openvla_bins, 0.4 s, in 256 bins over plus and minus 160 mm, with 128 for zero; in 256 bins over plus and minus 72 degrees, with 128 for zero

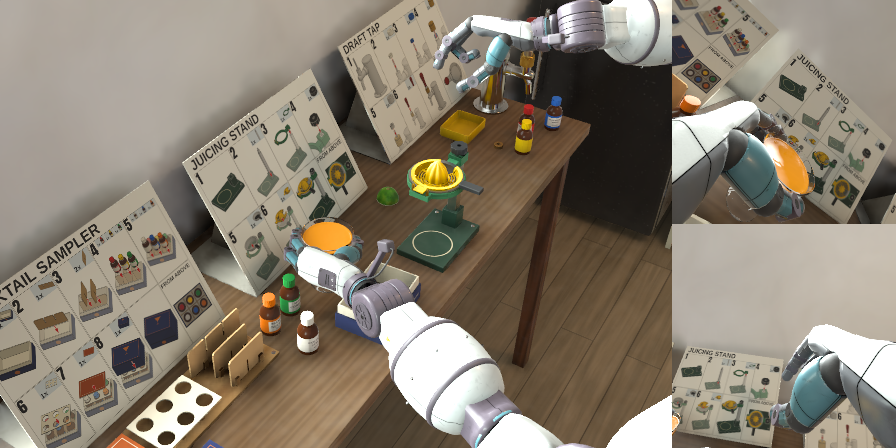R 228 -295 1673, -63 67 39, -66 -72 18, 25, tips 21 26 153, 22 90 155, 8 55 93. L -15 33 1646, 9 -37 92, 100 5 -7, 81, tips 21 -7 153, 34 -115 155, 9 -102 154. Base. Camera 1163, 0 -78 -63

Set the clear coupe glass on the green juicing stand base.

128 128 128 128 128 128 54 128 128 128 128 128 128 128 128 128 128 121 122 128 128 128 142 128 128 128 128 128 128 128 128 128 128 128 128
